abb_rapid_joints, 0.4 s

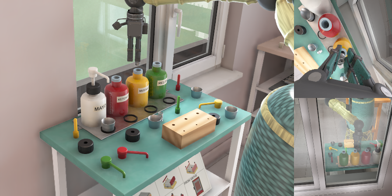R joints 124 16 55 73 -52 -80 -14, 870 -36 214, 0 0 -100, 84 -55 0, 19. Torso joints 453. Camera -298 719 751, 72 -51 -46, -56 -83 5
MoveAbsJ [124.0,16.4,55.1,73.3,-51.6,-80.0,-13.8], vmax, fine, tool0;
g_MoveTo 18.9;
Set_torso [453.3];

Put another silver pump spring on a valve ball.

MoveAbsJ [123.9,16.4,54.9,73.3,-51.9,-79.5,-13.8], vmax, fine, tool0;
g_MoveTo 15.2;
